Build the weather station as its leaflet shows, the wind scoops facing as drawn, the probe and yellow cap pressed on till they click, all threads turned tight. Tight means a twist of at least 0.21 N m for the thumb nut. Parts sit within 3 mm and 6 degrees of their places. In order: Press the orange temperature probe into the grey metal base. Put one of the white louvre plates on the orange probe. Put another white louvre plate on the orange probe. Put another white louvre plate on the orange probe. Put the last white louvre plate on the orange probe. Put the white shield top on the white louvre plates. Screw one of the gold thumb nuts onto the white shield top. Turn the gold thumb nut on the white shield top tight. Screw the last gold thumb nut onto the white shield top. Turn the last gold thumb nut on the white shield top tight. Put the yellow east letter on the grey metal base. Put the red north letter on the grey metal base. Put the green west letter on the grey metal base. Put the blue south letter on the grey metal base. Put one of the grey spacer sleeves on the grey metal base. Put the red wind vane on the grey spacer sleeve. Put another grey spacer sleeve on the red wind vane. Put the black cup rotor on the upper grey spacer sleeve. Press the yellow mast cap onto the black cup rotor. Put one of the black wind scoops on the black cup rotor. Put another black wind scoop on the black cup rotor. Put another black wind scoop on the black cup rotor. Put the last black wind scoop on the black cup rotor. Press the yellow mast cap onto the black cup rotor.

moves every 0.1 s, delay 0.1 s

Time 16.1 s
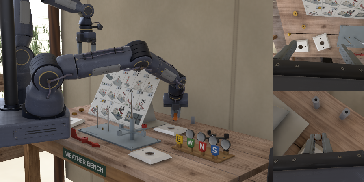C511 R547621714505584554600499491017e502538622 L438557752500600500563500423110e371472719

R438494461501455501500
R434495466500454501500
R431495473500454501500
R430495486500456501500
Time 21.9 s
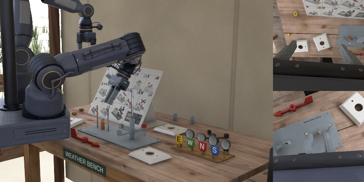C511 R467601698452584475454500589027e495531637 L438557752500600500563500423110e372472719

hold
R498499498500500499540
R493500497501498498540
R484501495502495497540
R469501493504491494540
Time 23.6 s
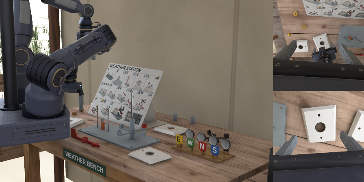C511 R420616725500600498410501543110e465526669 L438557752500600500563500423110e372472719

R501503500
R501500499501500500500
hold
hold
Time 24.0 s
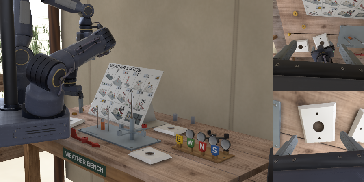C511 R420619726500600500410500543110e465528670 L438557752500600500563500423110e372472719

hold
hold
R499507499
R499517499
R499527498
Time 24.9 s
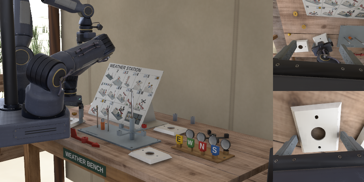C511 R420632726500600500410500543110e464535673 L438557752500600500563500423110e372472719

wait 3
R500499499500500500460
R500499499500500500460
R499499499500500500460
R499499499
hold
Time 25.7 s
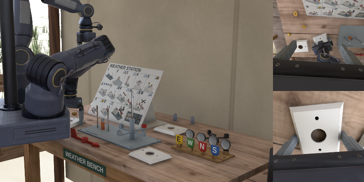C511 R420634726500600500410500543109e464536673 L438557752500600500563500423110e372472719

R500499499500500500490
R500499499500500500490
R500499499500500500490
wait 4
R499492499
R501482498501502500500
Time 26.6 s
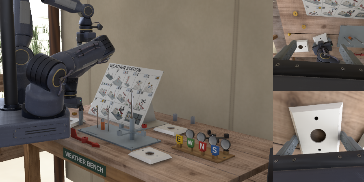C511 R420633726500600499410500543107e463536673 L438557752500600500563500423110e372472719

R508468493501511500500e511480488
R516458486500521500500
R525450480500531500500
R530450476500538500500
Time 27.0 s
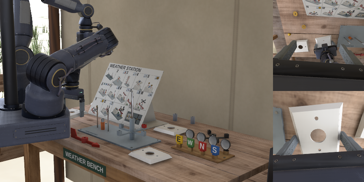C511 R425620723500600500420500560107e467528668 L438557752500600500563500423110e372472719

R533456474499543500500
R533465473499544500500e516468463
R535473473499545500500
R535480472500545500500
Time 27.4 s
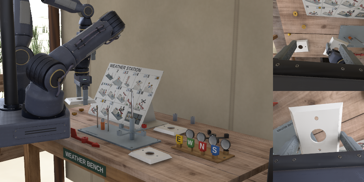C511 R439603712500600500469500595107e475512654 L438557752500600500563500423110e372472719

R535486472500545500500
R534491473500544500500
R534495473500545500500
R533498474500544500500e505487472
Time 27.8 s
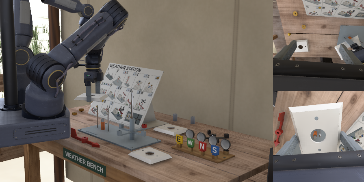C511 R453598702500600500532500595107e478502639 L438557752500600500563500423110e372472719

R528503478500537500500
R521508483499527500500
R511513491499514500500
R503515496500505500500
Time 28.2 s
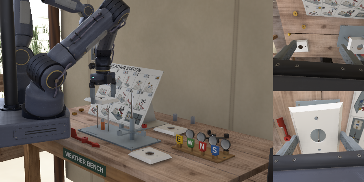C511 R464600694500600500572500569107e480498630 L438557752500600500563500423110e372472719

R499510499
R499503499
hold
hold
R499506499
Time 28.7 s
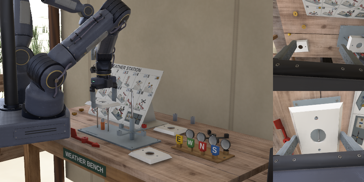C511 R464603693500600500573500568107e480499631 L438557752500600500563500423110e372472719

R499512499
R499516499
R500516499
R500515499
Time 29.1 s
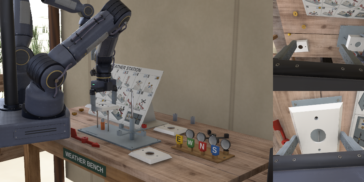C511 R464608693500600500573500568107e481501633 L438557752500600500563500423110e372472719

R499513499
R499509499
R499507499
hold
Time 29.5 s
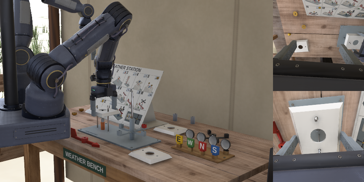C511 R464613694500600500573500568107e482504636 L438557752500600500563500423110e372472719

R500501499
hold
hold
R500504499
R500511499
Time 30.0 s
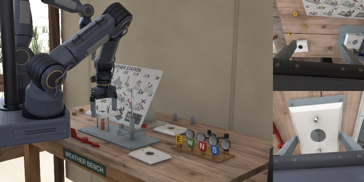C511 R464615693500600500573500568107e482505637 L438557752500600500563500423110e372472719

R499521499
R499529499
R499530499
R499527499
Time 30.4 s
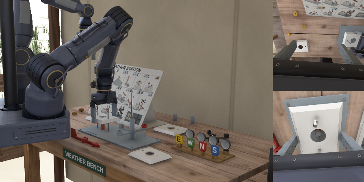C511 R464623693500600500573500568107e483509641 L438557752500600500563500423110e372472719

R500519499
R500511499e503510504
R499505499
R499501499
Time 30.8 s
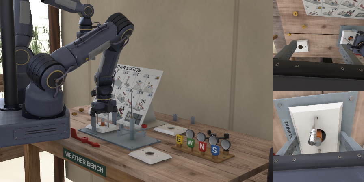C511 R464631693500600500573500568107e484514645 L438557752500600500563500423110e372472719

hold
hold
R500501499500501500510
hold
R500497499
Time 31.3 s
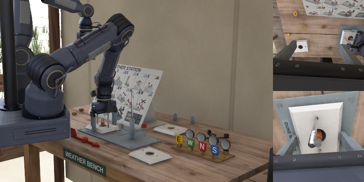C511 R464631694500600500574500568107e484515645 L438557752500600500563500423110e372472719

R499489499
R501474499
R503458498
R514450499
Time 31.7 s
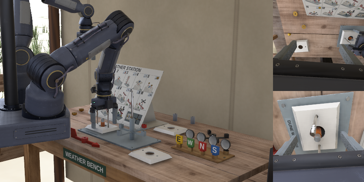C511 R465625694500600500574500568110e483512642 L438557752500600500563500423110e372472719

R530449499500499500500
R543450498
R546452498500499500500
R550457499500499500500e507496475
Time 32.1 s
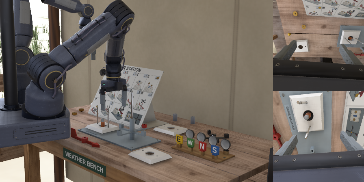C511 R478604693500600500573500568110e484503630 L438557752500600500563500423110e372472719

R555466499500499500500e510504482
R561477498500499500500
R564489498
R565501499500499500500
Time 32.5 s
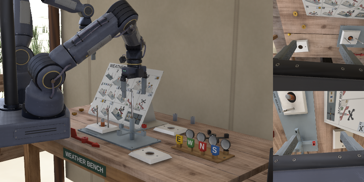C511 R501591693500600500572500569110e487503621 L438557752500600500563500423110e372472719

R566512499
R561524499500499499500
R555535499
R547543499500499499500
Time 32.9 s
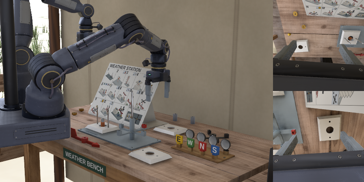C511 R527597693499600500571501570110e493515625 L438557752500600500563500423110e372472719

R539547499
R526541500
R515532500
R505519500
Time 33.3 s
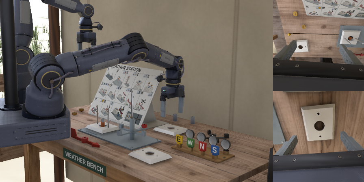C511 R542615693499600500571501571110e498532632 L438557752500600500563500423110e371472719

hold
hold
hold
hold
R499508499
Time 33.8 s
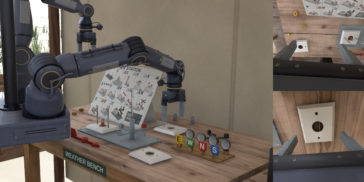C511 R542618693500600500571500571110e498536633 L438557752500600500563500423110e371472719

R499518499
R498528498e503521500
R499530498e502522501
R499526499
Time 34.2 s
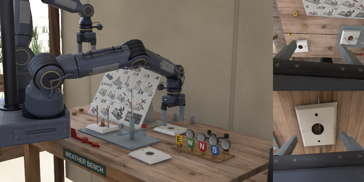C511 R542625693500600500571500571110e498540633 L438557752500600500563500423110e371472719

R499518499
R499508499
hold
hold
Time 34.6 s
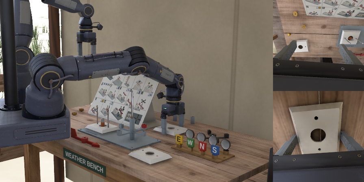C511 R542633693500600500571500571110e499545634 L438557752500600500563500423110e371472719

hold
R499499500500500500460
R499499500500500500460
R499499499501500500460
hold
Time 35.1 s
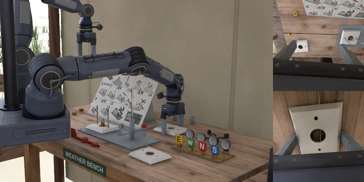C511 R542633693500600500571500571110e499545634 L438557752500600500563500423110e371472719

R500499499500500500500
R499500500500500500490
R499499500500500500490
R499499499500500500490
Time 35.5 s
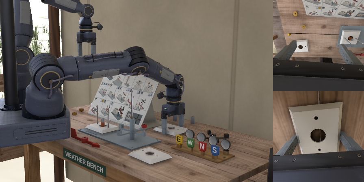C511 R542633693500600500571500571107e499545634 L438557752500600500563500423110e371472719

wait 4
R499491499
R498481498
R491466494
R482454488
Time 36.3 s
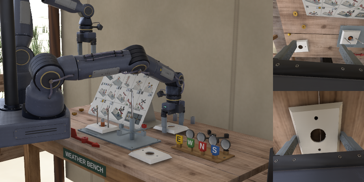C511 R542630693500600500571500571107e499543633 L438557752500600500563500423110e371472719

R474446483
R469442480
R468444479e489452469
R466443479500501501500e486455469
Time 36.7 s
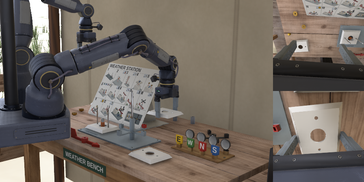C511 R533610687501600500571499571107e497522622 L438557752500600500563500423110e371472719

R464445481e482457472
R460447484e478459476
R452454490499501500500e476464481
R444461496
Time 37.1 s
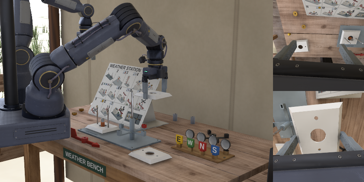C511 R519588679500600501571499570107e490503610 L438557752500600500563500423110e372472719

R439475503
R436485509500501501500
R438503515
R441518521500501501500
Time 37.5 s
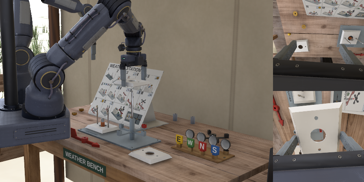C511 R495576680501600500572500569107e480492607 L438557752500600500563500423110e372472719

R446532523
R453539522500501500500
R461544519
R470542515
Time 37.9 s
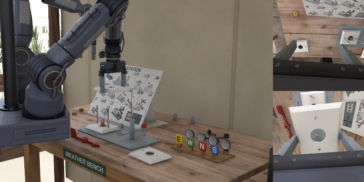C511 R473588689500600499573500568107e479493620 L438557752500600500563500423110e372472719

R483533509
R493522503e506512513
R498512500
hold
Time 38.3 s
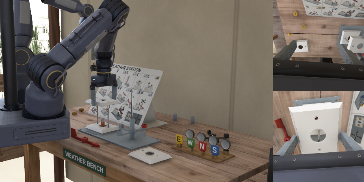C511 R464602694500600499573500568107e480499631 L438557752500600500563500423110e372472719

hold
hold
R499506498
R499513498
R499517499
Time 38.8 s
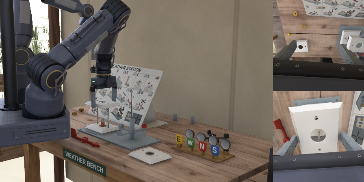C511 R464604693500600500573500568107e480500632 L438557752500600500563500423110e372472719

R500515500
R500514499
R500512499
R499509499
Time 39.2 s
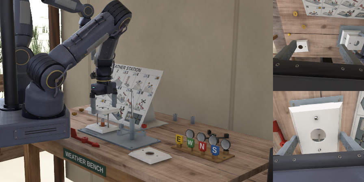C511 R464611693500600499573500568107e481503635 L438557752500600500563500423110e372472719

R499507499
hold
hold
R500499499
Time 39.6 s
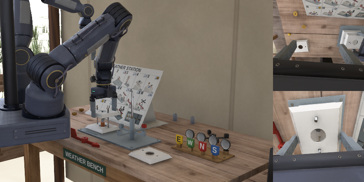C511 R464614693500600500573500568107e482504637 L438557752500600500563500423110e372472719

hold
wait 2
R499506499
R499514499
R499523499
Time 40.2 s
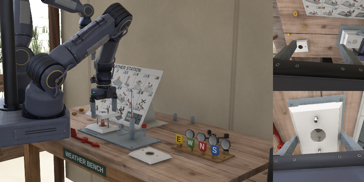C511 R464616693500600500573500568107e482505637 L438557752500600500563500423110e372472719

R500528499
R500524499
R499515499
R499506499
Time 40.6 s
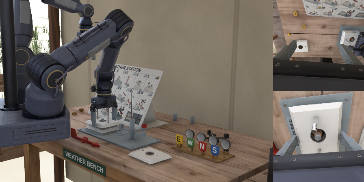C511 R464626693500600499573500568107e483511642 L438557752500600500563500423110e372472719

hold
R500501499
hold
R500501499500500500510
hold
R500500499
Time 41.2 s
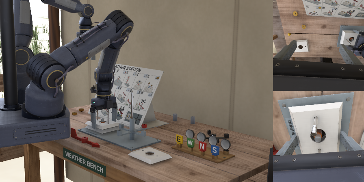C511 R464627693500600500573500568107e483511643 L438557752500600500563500423110e372472719

R500492499
R499480498
R498465490
R498455479e498470465
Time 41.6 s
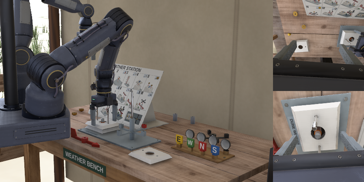C511 R464622693500600500573500568110e483509641 L438557752500600500563500423110e372472719

R498451463500501500500
R498454450
R498456443500501500500
R499458441
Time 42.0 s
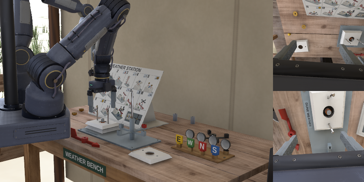C511 R463603677500600500574500567110e480495623 L438557752500600500563500423110e372472719

R501463440
R503467437
R508473436499501501500
R513477434
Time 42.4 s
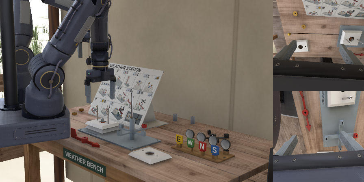C511 R465588653501600500574499567110e467481595 L438557752500600500563500423110e372472719

R524483437
R534490443500501500500
R544501450
R550513457
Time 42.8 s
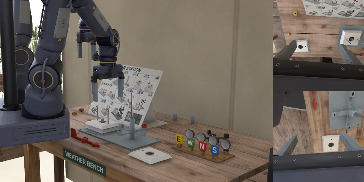C511 R476582628500600501576500566110e444474577 L438557752500600500563500423110e372472719

R553527464499501500500
R552539473
R550547479
R547549482
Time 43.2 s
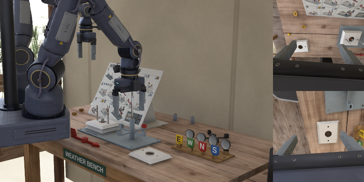C511 R497594615499600500576501565110e455479575 L438557752500600500563500423110e372472719

R545549484500501499500e551539494
R539545486
R525537491
R512527496
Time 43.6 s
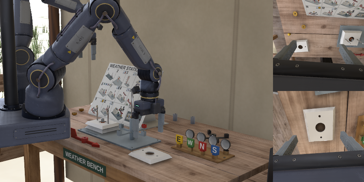C511 R514613608499600500577501564110e475494573 L438557752500600500563500423110e372472719

R503513499
hold
R500500500
hold
hold
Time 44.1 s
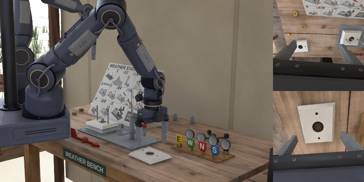C511 R516618608500600500577500564110e480499573 L438557752500600500563500423110e372472719

hold
R499500501
hold
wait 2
R499508500
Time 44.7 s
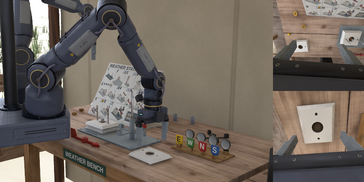C511 R516619608500600500577500564110e481499573 L438557752500600500563500423110e372472719

R498517499
R498527499
R499530499
R499526499
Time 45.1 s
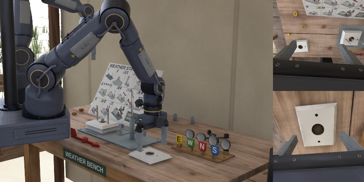C511 R515625608500600500577500564110e484503574 L438557752500600500563500423110e372472719

R499517499
R499508500
hold
hold
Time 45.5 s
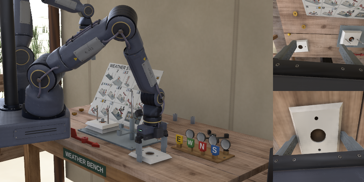C511 R515634608500600500577500564110e489508576 L438557752500600500563500423110e372472719

hold
R499500499500500500460
R499500499500500500460
R499499500500500500460
hold
R499499500500500500460
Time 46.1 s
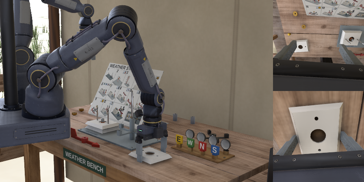C511 R515634608500600500577500564107e489508576 L438557752500600500563500423110e372472719

R499499500500500500490
R499499500500500500490
R499499500500500500490
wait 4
R499491500
R496481501
R484470509
R469465519
